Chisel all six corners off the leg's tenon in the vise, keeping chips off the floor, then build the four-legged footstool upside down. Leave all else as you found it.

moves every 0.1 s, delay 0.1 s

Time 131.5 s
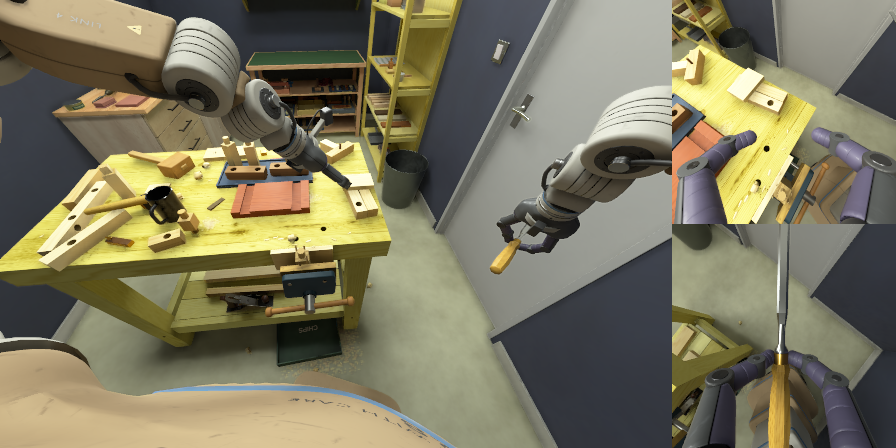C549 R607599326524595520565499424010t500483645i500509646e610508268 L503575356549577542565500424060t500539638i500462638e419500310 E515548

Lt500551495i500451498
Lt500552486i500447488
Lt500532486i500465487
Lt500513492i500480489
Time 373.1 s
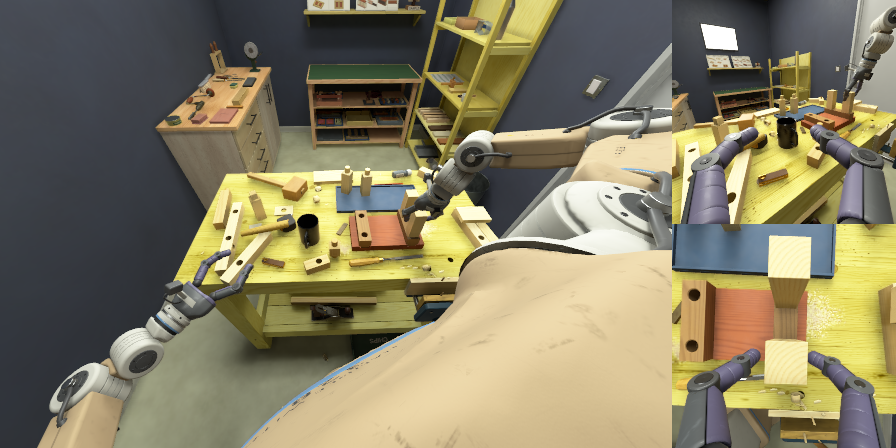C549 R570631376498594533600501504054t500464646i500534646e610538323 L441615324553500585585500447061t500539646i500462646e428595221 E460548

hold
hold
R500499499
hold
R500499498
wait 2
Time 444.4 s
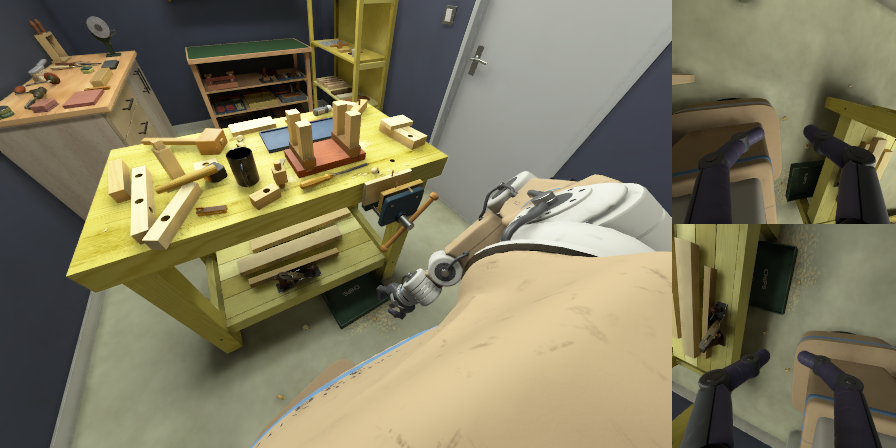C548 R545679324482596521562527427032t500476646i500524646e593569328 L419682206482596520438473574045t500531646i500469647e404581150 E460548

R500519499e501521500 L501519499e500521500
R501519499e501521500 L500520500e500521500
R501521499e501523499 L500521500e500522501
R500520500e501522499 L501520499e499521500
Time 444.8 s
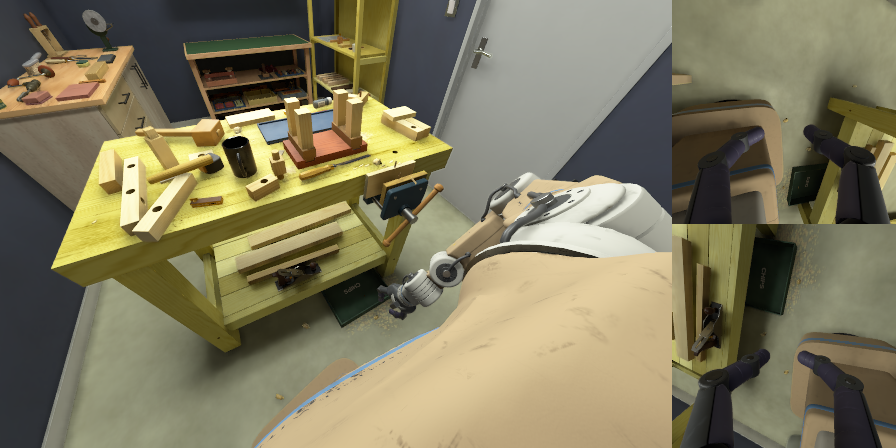C548 R546679323482596521562527427032t500476646i500524646e594569327 L419682206482596520438473574045t500531646i500469647e404581149 E460548

R500519500e501521500 L501519499e499520500
R500520499e501522500 L500520500e500521500
R500519499e501521500 L500519500e500521500
R500520499e501522500 L501520499e500521500
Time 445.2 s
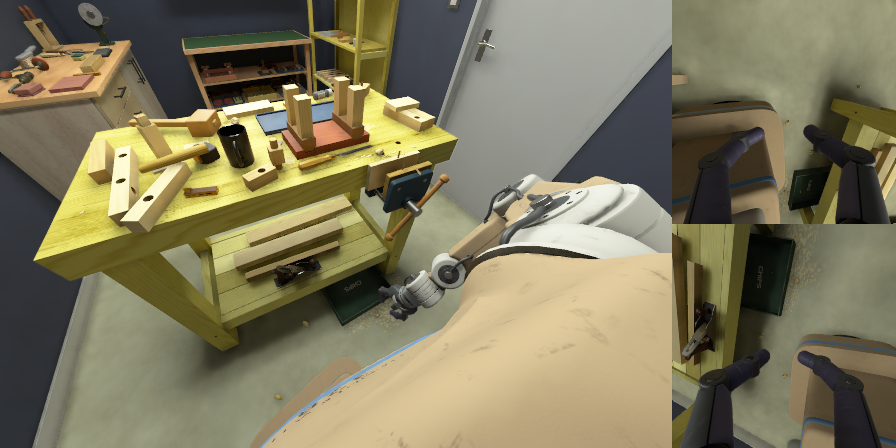C549 R546679322482596521562527427032t500476646i500524646e595570326 L420682205482596520438473574045t500531646i500469647e405581149 E460548

R500521500e501522499 L500521499e500522500
R500520500e501522499 L500521500e500522500
R501520499e501522500 L500521500e500522501
R501519499e501521500 L501520499e499521500
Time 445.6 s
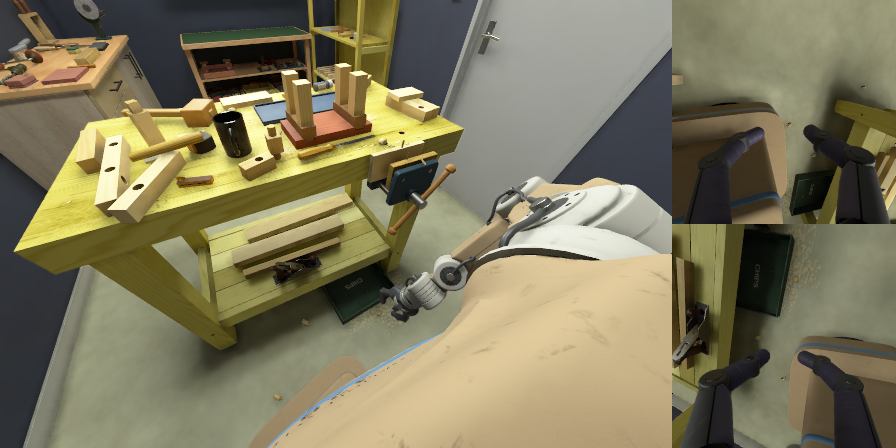C549 R547679321482596521562527427032t500476646i500524646e597570325 L421682204482596520438473574045t500531646i500469647e406581148 E460548

R500520499e501522499 L501519499e499521500
R500520500e501522499 L500519500e499521500
R500518500e502521500 L499519500e499521500
R500515500e503519500 L500516500e498519499
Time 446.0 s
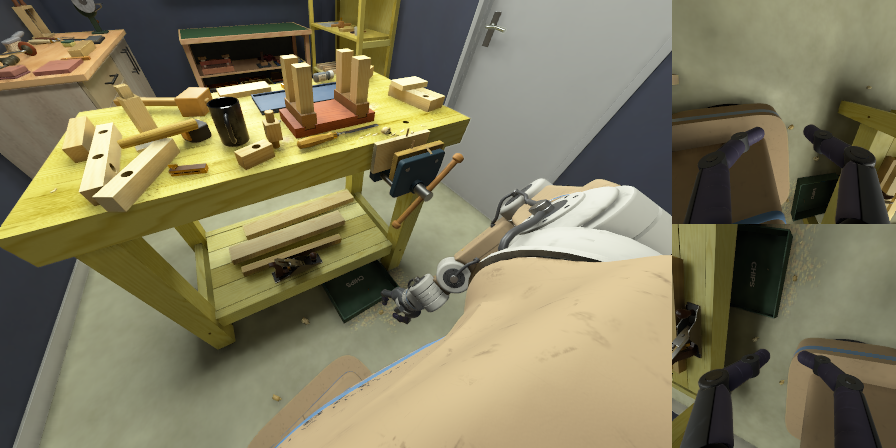C549 R548679320482596521562527427032t500476646i500524646e598570324 L422681203482596520438473574045t500531646i500469647e406581146 E460548

R500512500e503515500 L500512499e498515499
R500508500e502511499 L500509500e500511499
R500505500e501507499 L500505500e501507500
Re501504498
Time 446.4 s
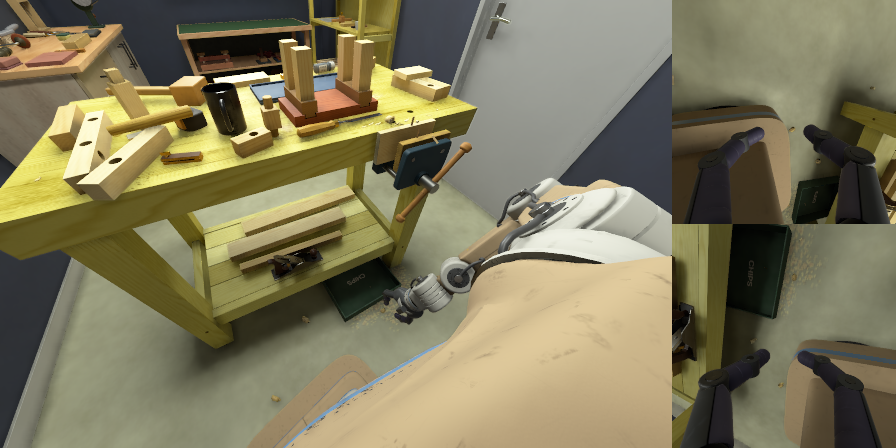C549 R549677319482596521562527427032t500476646i500524646e600569322 L423680201482596520438473574045t500531646i500469647e407580145 E460548

L500500500
hold
hold
hold
R500501499 L501502499
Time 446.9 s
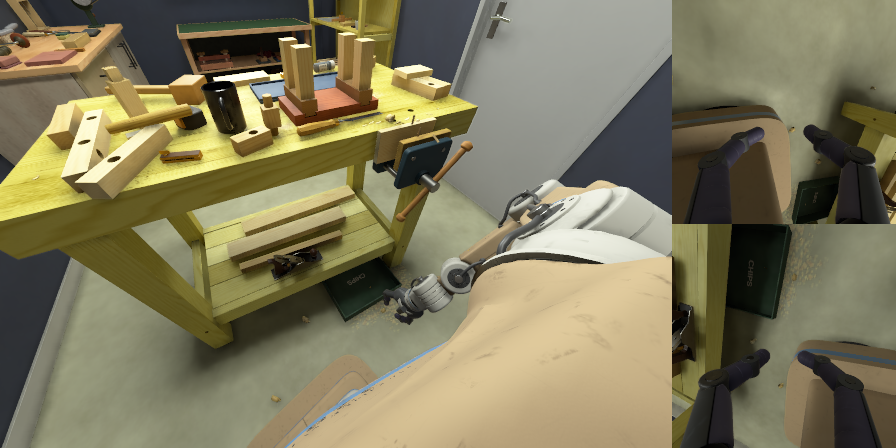C549 R549677319482596521562527427032t500476646i500524646e601569322 L423680202482596520438473574045t500531646i500469647e407580145 E460548

R500505499e501507499 L501505499e501506500
R501509499e502512499 L501509499e500511499
R501513499e502516499 L501513499e499515499
R500517499e501519499 L500517499e500518500
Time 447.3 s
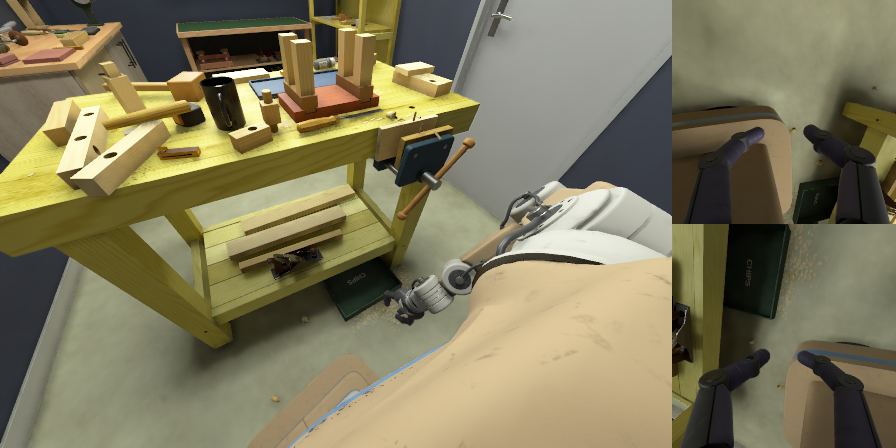C548 R550677318482596521562527427032t500476646i500524646e602568321 L424680201483596520438473574045t500531646i500469647e408579144 E460548

R501521499e500522499 L500521499500500500500e500521501
R501525499e500525498 L501525499e501524502
R500525500500500500500e499525498 L501525500e502524502
R500521499e500522499 L500521500e501521501
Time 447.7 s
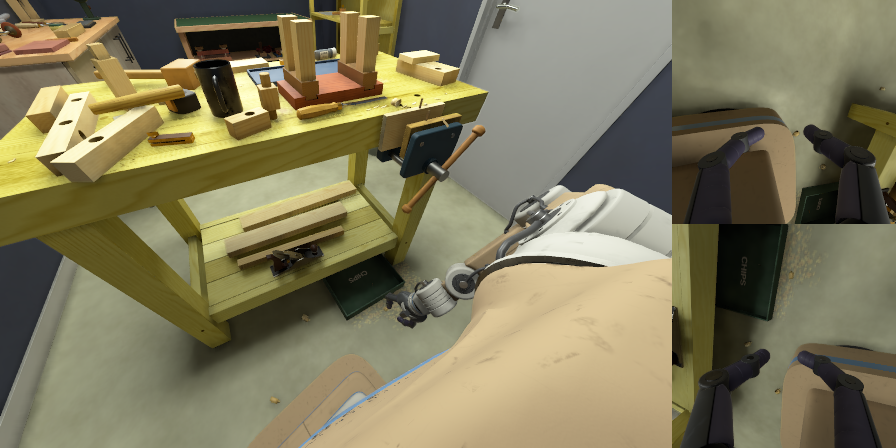C549 R551679316482596521562527427032t500476646i500524646e603569319 L425681199483596520438473574045t500531646i500469647e409579143 E460548

R501519499e500521500 L500520499e500520500
R501519500e500521500 L500519499e500520500
R500518500e500520501 L501519499e499520500
R500518499e500520501 L501519499e499520501
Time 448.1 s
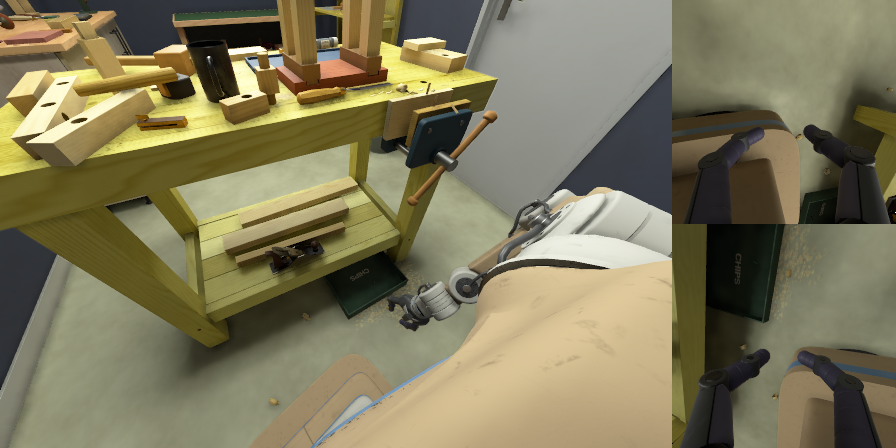C549 R553679314483596521562527427032t500476646i500524646e605570317 L427681197483596520438473574045t500531646i500469647e411580141 E460548

R500521499e500522500 L500521499e500521501
R500520499e500522500 L500520500e500521500
R500520499e500522500 L500520500e500522500
R501520500e500521501 L500520499500500500500e499521501
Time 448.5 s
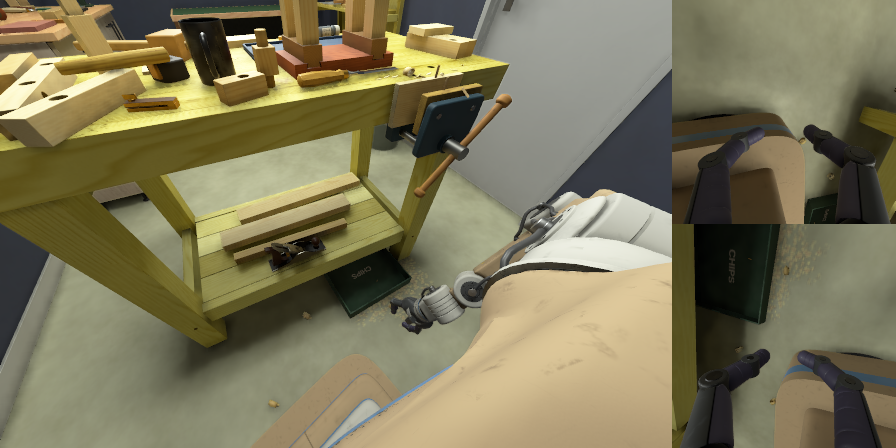C549 R554679312482596520562527427032t500476646i500524646e606569315 L428681195483596520438474574045t500531646i500469647e413579140 E460548

R501519500e500521501 L501519499e499520501
R500520500500500500500e500521501 L501520500e500521501
R500519499e499521501 L500519500e500520501
R500518499e500520501 L500518500e500520500
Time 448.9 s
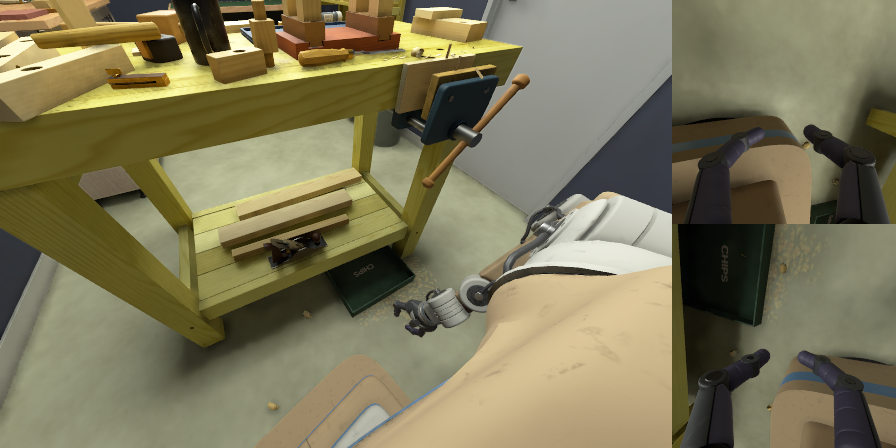C549 R556678310483596520562527426032t500476646i500524646e608569313 L431681193483597520438474574045t500531646i500469647e414579138 E460548

R500519500e500521500 L500519500500500500500e500520500
R501521499e499522500 L500521499e500522501
R500520499e499522501 L500521500e500521501
R500519500e500521501 L501520500e500521501
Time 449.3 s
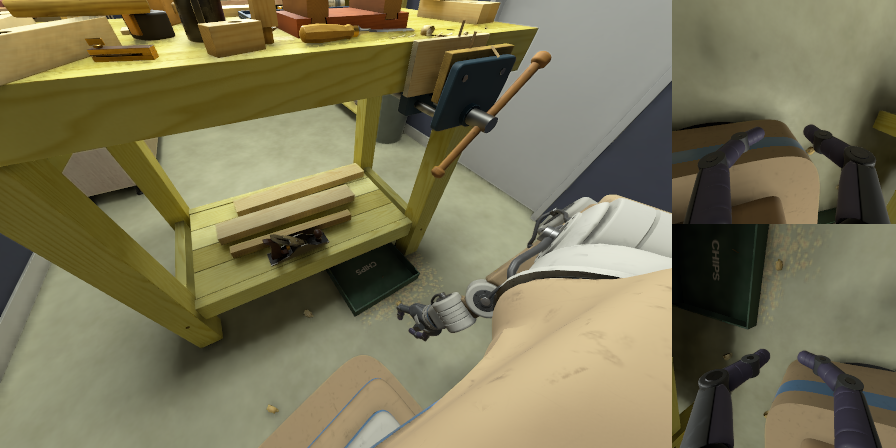C549 R559678307483596520562527426032t500476646i500524646e610569311 L432680190483597520438474574045t500531646i500469647e416579136 E460548

R500519500e500521501 L501519500e500521501
R500519500e500521500 L500519500e500520501
R500518500e500520500 L499519500e500520501
R500519500e499521501 L499519500e500520501
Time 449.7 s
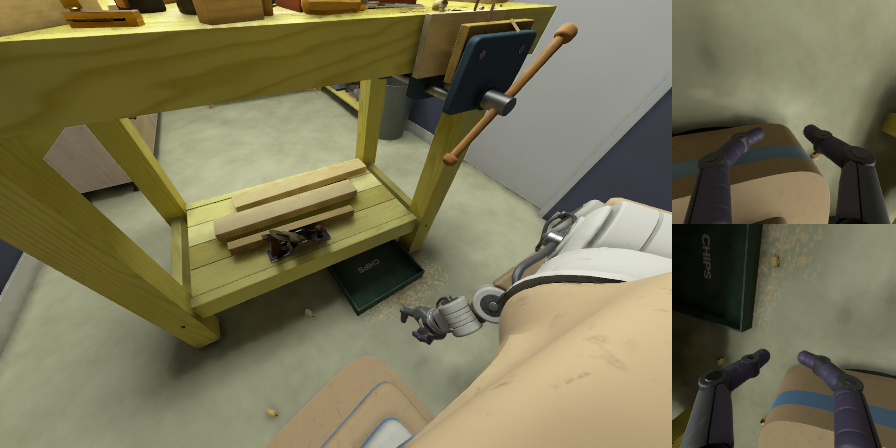C549 R561678305483596520562527426032t500476646i500524646e612568308 L435680188483597520438474574045t500531646i500469647e418578133 E460548

R500518500e499520501 L500518500e500520500
R499519501e500521500 L500519500e501521500
R500517501e500520501 L500518500e500520500
R500514500e501518502 L499514501e499519500
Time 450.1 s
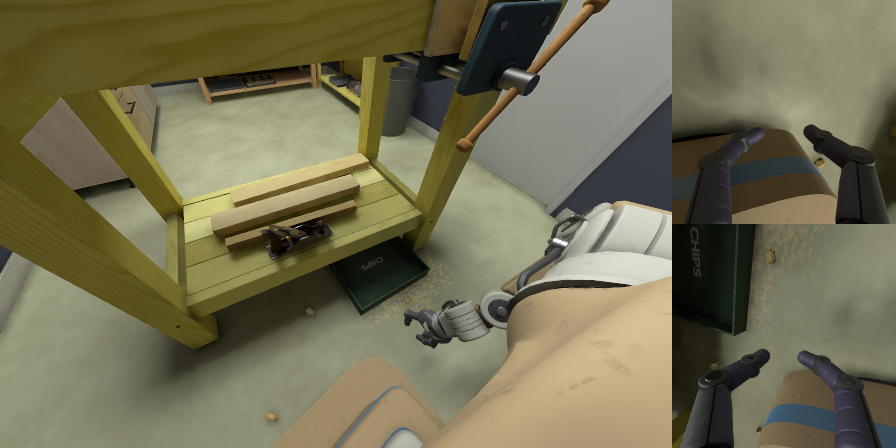C549 R563676302483596520562527426032t500476646i500524646e614568306 L437679185483597520438474574045t500531646i500469647e421577131 E460548

R499509500e501513501 L499509501e500514499
R499505501 L500505501501500501500e501508500
L500502500e502503500
L500501500
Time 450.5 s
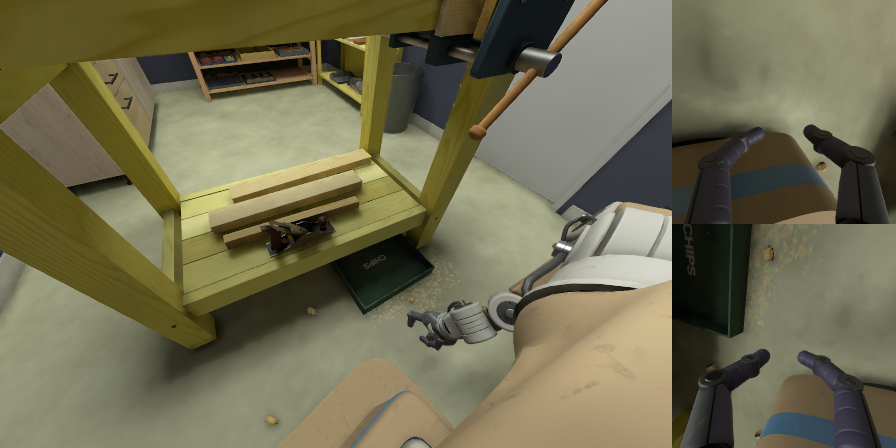C549 R564674301483596521562527427032t500476646i500524646e616567305 L438676184482596520438473574045t500531646i500469647e422577129 E460548

hold
R500500500501500500500
hold
R501500503500501500500
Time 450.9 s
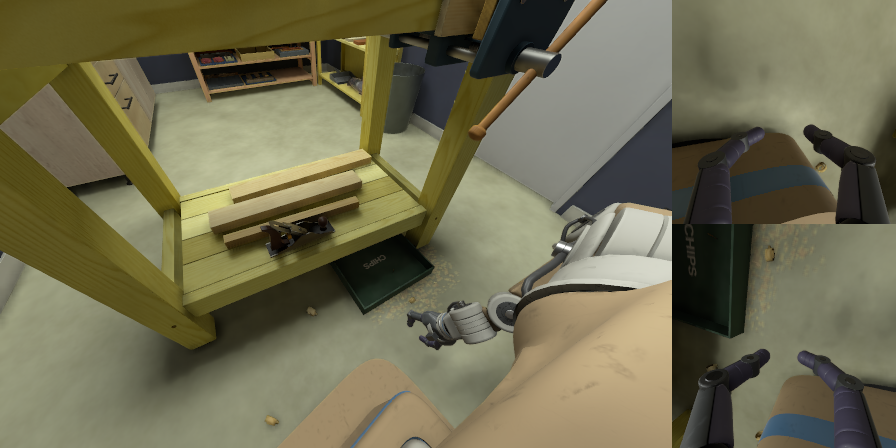C549 R564674301482596521562528427032t500476646i500524646e616567304 L438677184482596520438473574045t500531646i500469647e423578129 E460548

R502502514500502500500
R502505527500503500500
R503507538499504500500
R504509545499504500500
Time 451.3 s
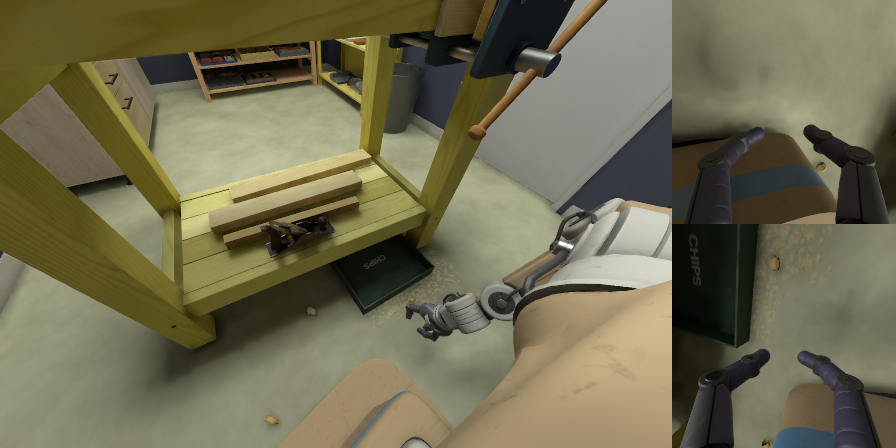C549 R564676309483596522560527425032t500476646i500524646e615567306 L438677184482596520438473574045t500531646i500469647e423578129 E460548

R504509548499505499500
R504509550499505499500
R504508549499505499500
R504509548499505499500
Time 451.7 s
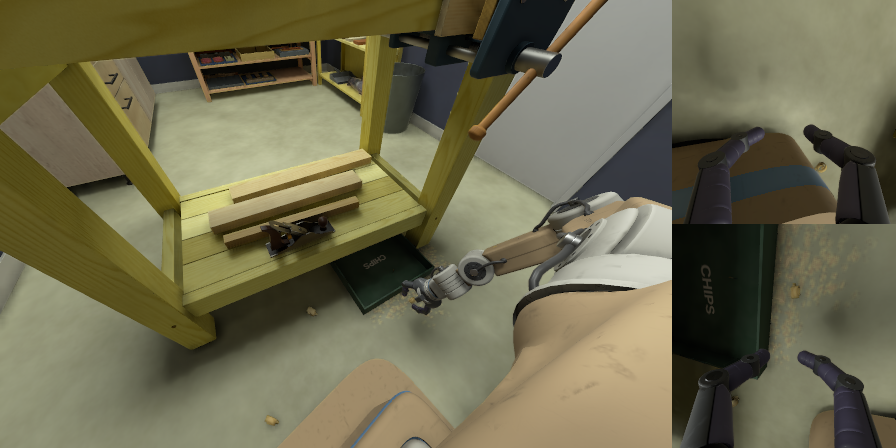C549 R566681330485597521554526420032t500476646i500524646e612567311 L438677184482596520438473574045t500531646i500469647e423578129 E460548

R504512548500505499500
R502515542500505500500
R501518526
R501517510500501499500
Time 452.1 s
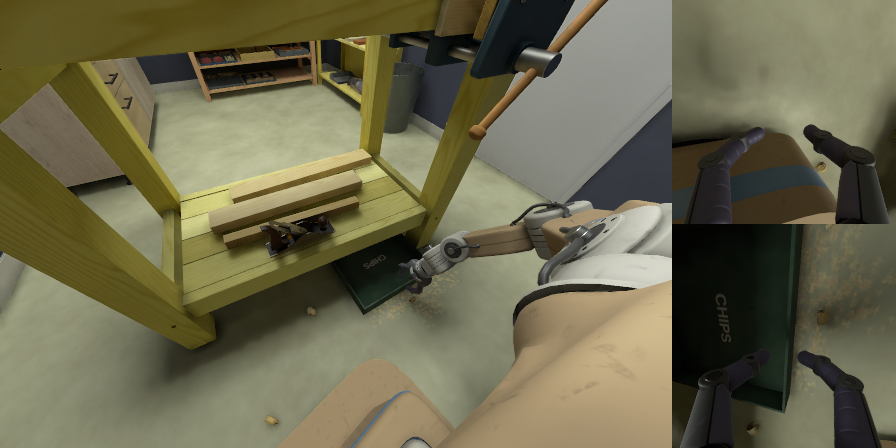C549 R567687349487597521549525416032t500476646i500524646e605572313 L438677184482596520438473574045t500531646i500469647e423578128 E460548

R501510502
hold
hold
R501505500t500502500i500498500
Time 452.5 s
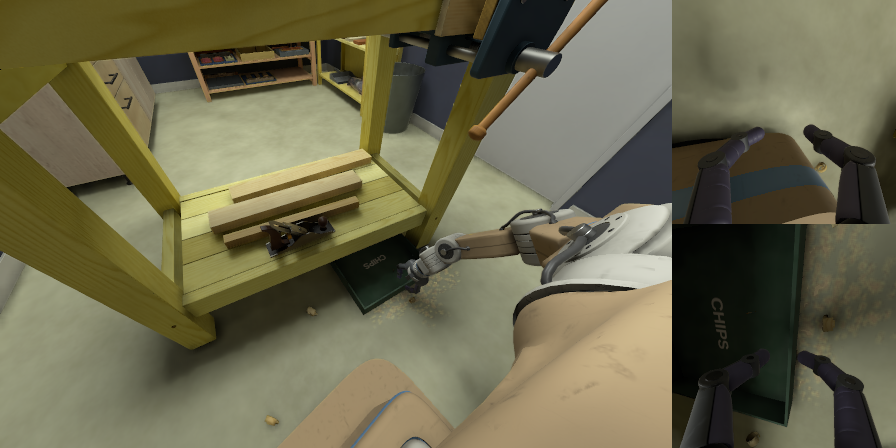C549 R568691350488597521549524416032t500476646i500524646e600577313 L438677184482596520438473574045t500531646i500469647e423578128 E460548

R501512500t500503499i500496499
R501518500t500511497i500484495
R502522500t500504499i500495499
R502524501t500512496i500483494
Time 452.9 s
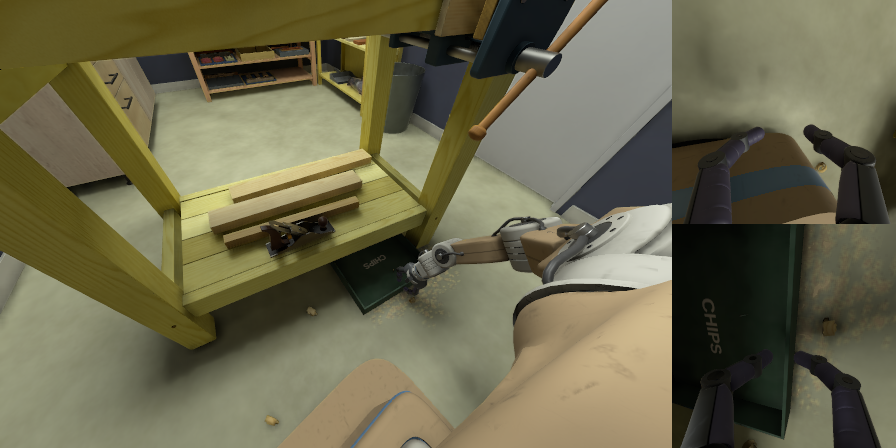C549 R568697350488597521549524416017t500482644i500516644e597581312 L438677184482596520438473574045t500531646i500469647e423578128 E460548

R502523501t500500501i500500501
R501519500t500507498i500489497
R501514500t500493503i500511505
R500509500i500510504
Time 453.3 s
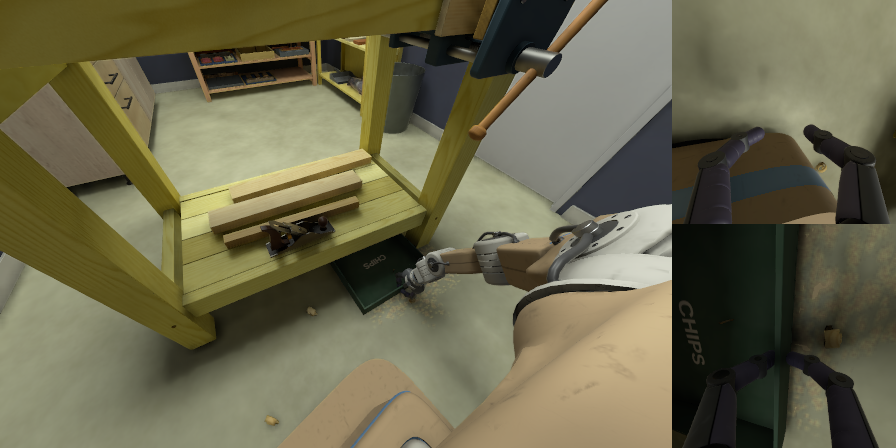C549 R569707350488597521549524416005t500487643i500509643e586589309 L438677184482596520438473574045t500531646i500469647e423578128 E460548

R500506500i500513504
Ri500505501
Ri500501500
hold
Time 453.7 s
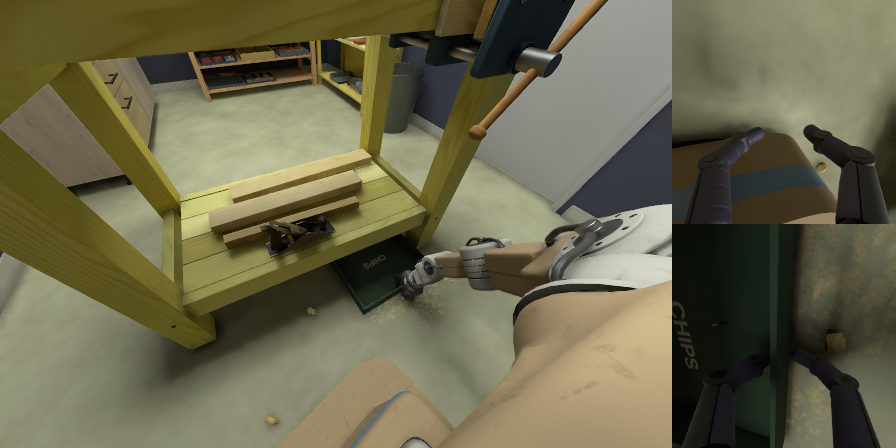C549 R569709351488597521549524416023t500480646i500520647e580592308 L438677184482596520438473574045t500531646i500469647e423578128 E460548

hold
Rt500505500i500494500
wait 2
Rt500505500i500494500
Rt500504500i500494500
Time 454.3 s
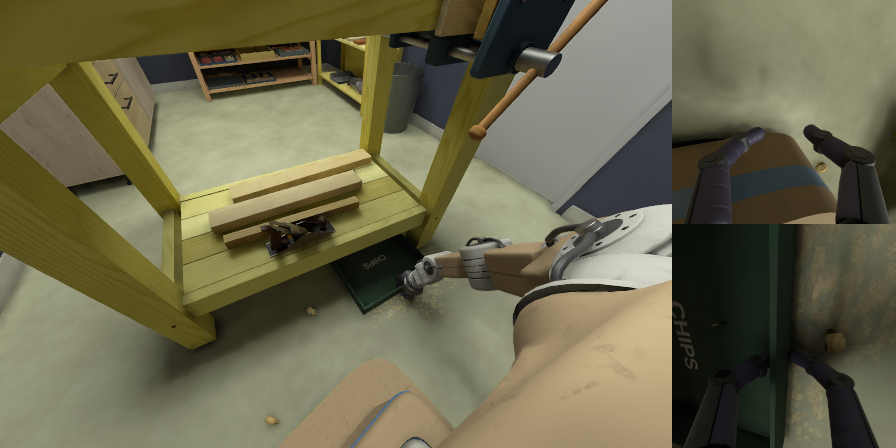C549 R569709350488597521549524416013t500485646i500515647e580592308 L438677184482596520438473574045t500531646i500469647e423578128 E460548

Rt500504500i500494500
Rt500505500i500494499
Ri500499499
Rt500504498i500491496
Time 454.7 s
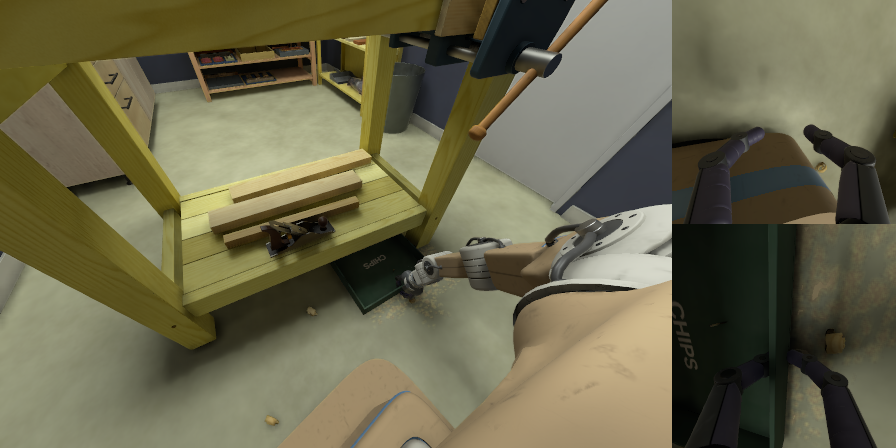C549 R569709350488597521549524416004t500489646i500510647e580592308 L438677184482596520438473574045t500531646i500469647e423578128 E460548

Rt500513493i500477488
Rt500522487i500465478
Rt500524485i500464475
Rt500524485i500464476
hold
Rt500524486i500465477
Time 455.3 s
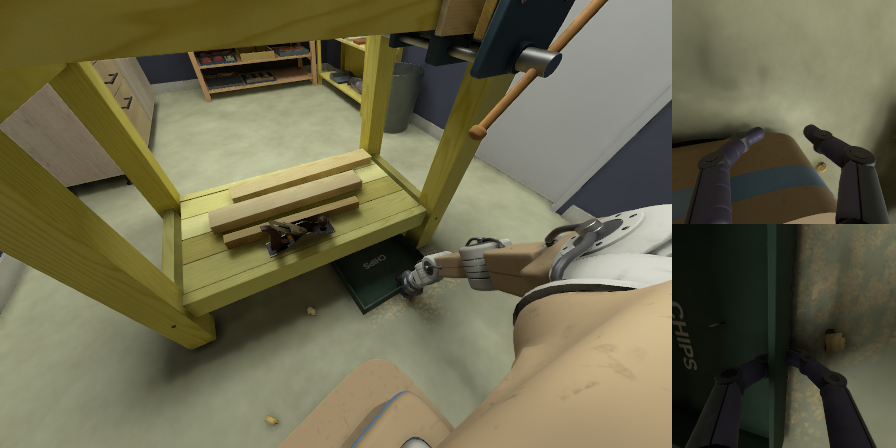C549 R569710350488597521549524416000t500491645i500507646e580592308 L438677184482596520438473574045t500531646i500469647e423578128 E460548

hold
hold
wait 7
R500497500
hold
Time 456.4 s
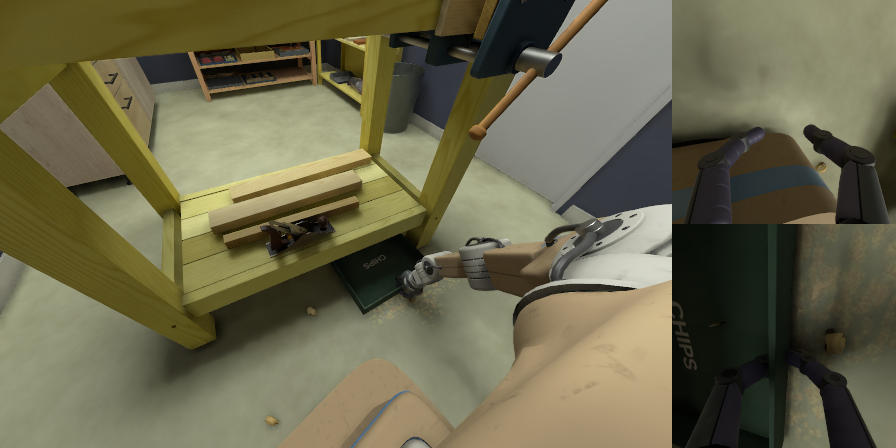C549 R569710350488597521549524416000t500491645i500507646e580592308 L438677184482596520438473574045t500531646i500469647e423578128 E460548

hold
hold
R500495500
R500491500
R500488500
